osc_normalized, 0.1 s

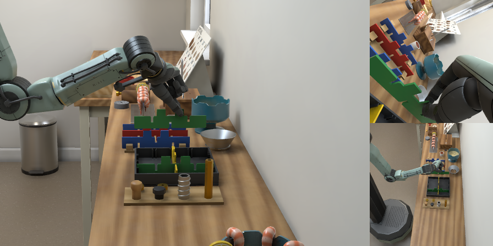R 623 183 155, 50 15 -85, 0 98 18, 0, tips 20 47 148, 22 65 150, 8 54 76, -14 52 67. Camera 660 -1510 591, -1 96 -27, 100 2 2

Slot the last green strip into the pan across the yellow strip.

[0.019, -0.071, -0.050, 0.000, 0.000, 0.000, 1.00, 0.000, 0.000, 0.000, 0.000, 0.000, 0.000, 0.000, 0.000, 0.000, 0.000, 0.000, 0.000]
